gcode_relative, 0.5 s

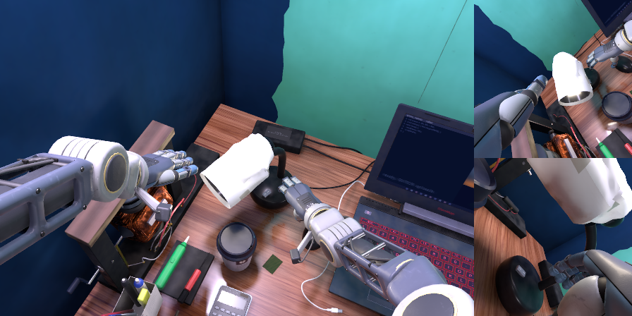R 800 -22 92, 35 25 -90, 50 77 41, 62, tips 13 2 104, 17 77 105, 3 77 105, -10 77 102. L 572 137 343, -10 -8 -99, -99 -9 10, 24, tips 46 -87 62, 22 -118 85, 4 -129 86, -15 -122 82. Camera 311 -130 952, 52 26 -81, 44 -90 -1

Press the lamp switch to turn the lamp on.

T1 G91 G1 X-28.7 Y-51.8 Z29.8 A-0.1 B0.0 C0.5 S61.8
T2 M100 (index) 0.9 -1.4 -1.4
